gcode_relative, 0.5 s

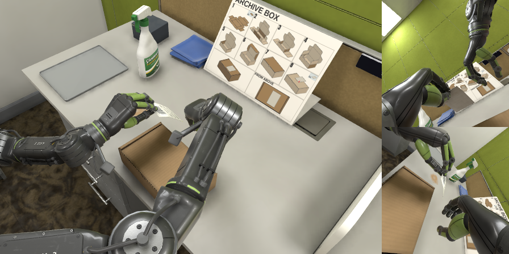R 623 -181 154, 20 0 -98, 21 98 4, 30, tips 15 24 125, 21 70 125, 4 70 125, -12 69 122, -27 72 109. L 556 -58 190, 88 0 -47, -47 0 -88, 0, tips 15 -43 124, 21 -52 126, 5 -53 125, -12 -46 120, -27 -50 110. Base. Camera 255 -550 781, 44 48 -76, 75 -66 1

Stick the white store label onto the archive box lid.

T1 G91 G1 X-0.4 Y-0.6 Z0.1
T2 G91 G1 X0.0 Y-0.4 Z0.0
M100 (base) -35.0 -97.8 0.3
